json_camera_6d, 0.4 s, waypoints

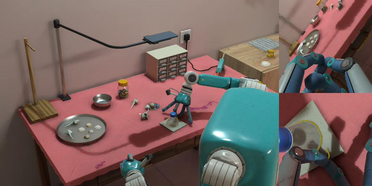R 191 123 1955, -33 94 9, 57 12 82, 0, tips 0 -4 111, 87 0 116, 0 5 111, -87 0 116. L -39 267 1501, -15 -28 95, 99 -9 13, 0, tips 0 6 123, 12 0 124, 0 -6 122, 17 0 79. Camera 1106, 0 -86 -50
{"right": {"position": [0.191, 0.123, 1.955], "rotation": [-0.754, -0.324, 0.571, 0.565, 0.123, 0.816], "gripper": 0.000, "thumb": [0.000, -0.004, 0.111], "index": [0.087, 0.000, 0.116], "middle": [0.000, 0.005, 0.111], "ring": [-0.087, 0.000, 0.116]}, "left": {"position": [-0.039, 0.267, 1.501], "rotation": [-0.045, -0.958, -0.285, 0.988, -0.085, 0.132], "gripper": 0.000, "thumb": [0.000, 0.006, 0.123], "index": [0.012, 0.000, 0.124], "middle": [0.000, -0.006, 0.122], "ring": [0.017, 0.000, 0.079]}}

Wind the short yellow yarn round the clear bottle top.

{"right": {"position": [0.184, 0.122, 1.957], "rotation": [-0.857, -0.249, 0.451, 0.441, 0.098, 0.892], "gripper": 0.000, "thumb": [0.000, -0.001, 0.109], "index": [0.087, 0.000, 0.116], "middle": [0.000, 0.000, 0.108], "ring": [-0.087, 0.000, 0.117]}, "left": {"position": [-0.039, 0.267, 1.501], "rotation": [-0.045, -0.958, -0.285, 0.988, -0.085, 0.132], "gripper": 0.000, "thumb": [0.000, 0.006, 0.123], "index": [0.012, 0.000, 0.123], "middle": [0.000, -0.006, 0.122], "ring": [0.017, 0.000, 0.080]}}
